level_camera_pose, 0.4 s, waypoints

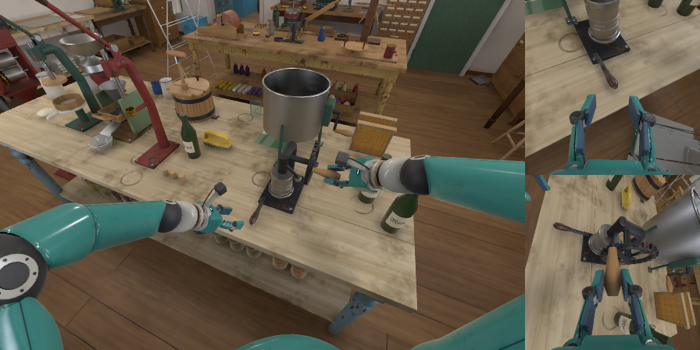R 194 446 434, -43 64 63, 31 -55 78, 26. L -89 587 387, 55 71 45, 63 0 -78, 53. Camera 698, 0 72 70, 100 0 0
R548612358457564563531445578026 L478647347555571545563500422053

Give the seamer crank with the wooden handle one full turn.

R555601375459562567531441574017 L478647347555571544563500422053
